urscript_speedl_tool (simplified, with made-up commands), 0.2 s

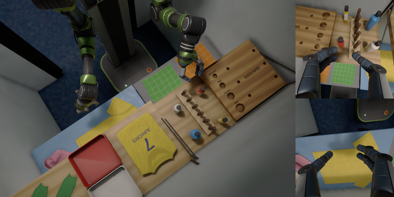R -351 1175 174, 0 100 0, 82 0 57, 60, tips 0 -39 145, 12 38 146, -12 38 146. L 211 896 277, 39 77 -50, -79 0 -61, 35, tips 0 27 145, 12 -26 146, -12 -26 146. Base. Camera 1376, 0 98 19, 100 0 0

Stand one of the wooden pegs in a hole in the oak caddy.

right: speedl(in_tool([0.000, 0.000, 0.000, 0.00, 0.00, 0.00]), a=5)
right: rq_move(134)
right: set_thumb([0.000, 0.000, 0.000])
right: set_index([0.000, 0.000, 0.000])
right: set_middle([0.000, 0.000, 0.000])
left: speedl(in_tool([-0.021, 0.133, 0.061, -0.05, 0.02, 0.08]), a=5)
left: rq_move(183)
left: set_thumb([0.000, 0.000, 0.000])
left: set_index([0.000, 0.000, 0.000])
left: set_middle([0.000, 0.000, 0.000])
set_base([0.000, 0.000, 0.00])
